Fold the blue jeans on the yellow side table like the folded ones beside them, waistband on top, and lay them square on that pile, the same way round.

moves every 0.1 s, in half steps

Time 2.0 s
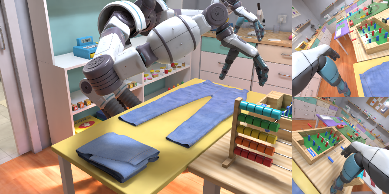C523 R587591502501600501592499461119t521486652i530630654m506630655e459583489 L635583645500600500408500539119t522514652i530370654m506370654e607571764

hold
B495501496
B482504488
B466509477
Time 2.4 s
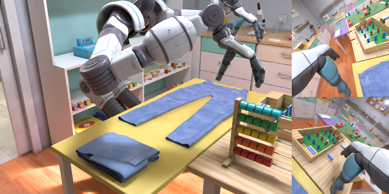C523 R581592501500600501591500459119t521486652i530630654m506630655e455583490 L633584643499600500409499541119t522514652i530370654m506370654e606571764

B454512468
B450514464
B453513467
B465509476
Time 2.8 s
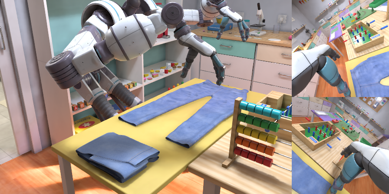C523 R546590505501600500587499451119t521486652i530630654m506630655e422583504 L611582641500600500413500550119t522514652i530370654m506370654e599571762

B482505488
hold
B501500500
B500499499
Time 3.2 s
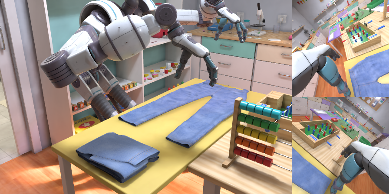C523 R544591505501600501586500450119t521486652i530630654m506630655e415583508 L611584640500600500414500551119t522514652i530370654m506370654e598571762

B498500497
B496501497
B494502497
B493502496
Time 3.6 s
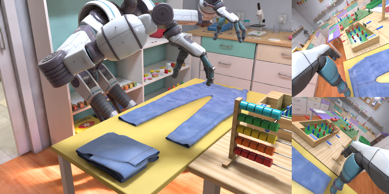C523 R540591505501600500586499449119t521486652i530630654m506630655e413583509 L608583640500600500414500552119t522514652i530370654m506370654e597571762

B493502495
B493501495
B492501495
B491502494
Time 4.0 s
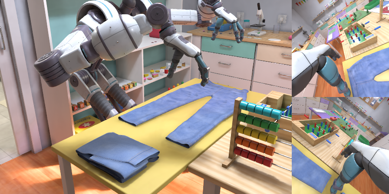C523 R535591506501600500585499448119t521486652i530630654m506630655e408583512 L605583640500600500415500553119t522514652i530370654m506370654e596571762

B491503493
B491503493
B490502493
B490502493
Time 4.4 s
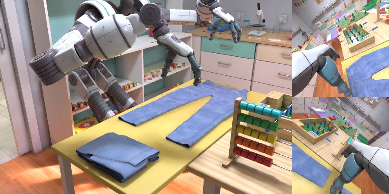C523 R529591507501600500584499446119t521486652i530630654m506630655e402583516 L602583640500600500416500555119t522514652i530370654m506370654e595571762

B489502493
B489503493
B489503492
B489503492
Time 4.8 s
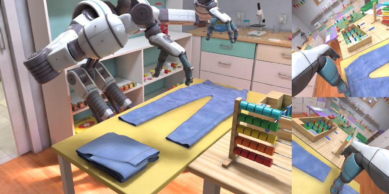C523 R522591508501600500583499444119t521486652i530630654m506630655e395583520 L597583639500600500417500556119t522514652i530370654m506370654e593571762

B489503492
B490502493
B490502493
B490502493
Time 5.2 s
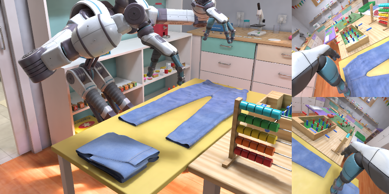C523 R515591510501600500582499442119t521486652i530630654m506630655e388583524 L593583639500600500419500558119t522514652i530370654m506370654e591571761

B490503493
B490503493
B491502494
B492502495
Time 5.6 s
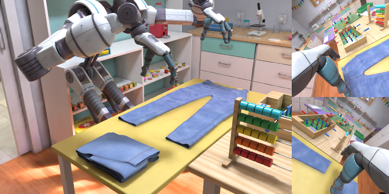C523 R509591511501600500581499441119t521486652i530630654m506630655e382583528 L589583639500600500420500560119t522514652i530370654m506370654e590571761

B493502495
B493502495
B494501496
B495501497
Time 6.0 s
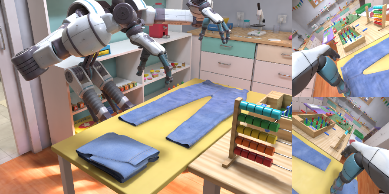C523 R504591512501600500580499440119t521486652i530630654m506630655e378583531 L587583639500600500421500561119t522514652i530370654m506370654e589571761

B496501497
B497501497
B497500498
hold
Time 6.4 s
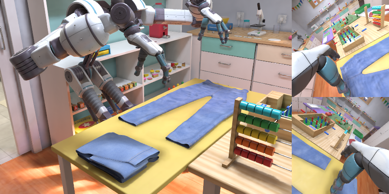C523 R502591513501600500579499439119t521486652i530630654m506630655e375583532 L586583639500600500421500561119t522514652i530370654m506370654e589571761

hold
hold
hold
hold
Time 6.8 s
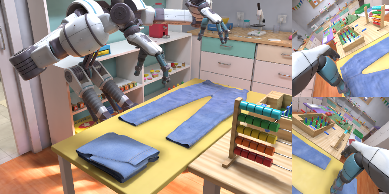C523 R502591513501600500579499439119t521486652i530630654m506630655e375583532 L585583639500600500421500561119t522514652i530370654m506370654e588571761

hold
hold
hold
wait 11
R496502498
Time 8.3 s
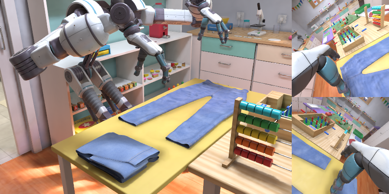C523 R502591513501600500579499439119t521486652i530630654m506630655e375583532 L585583639500600500421500561119t522514652i530370654m506370654e588571761

R490502494500502500500
R479504487501502502500
R471508482501504502500
R461512476503506501500
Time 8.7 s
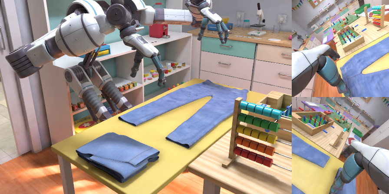C523 R498592510500600501578500438119t521486652i530630654m506630655e371581533 L585583639500600500421500561119t522514652i530370654m506370654e588571761

R453512471503506501500
R443514466502506503500
R439516462502508503500
R431518457504510502500
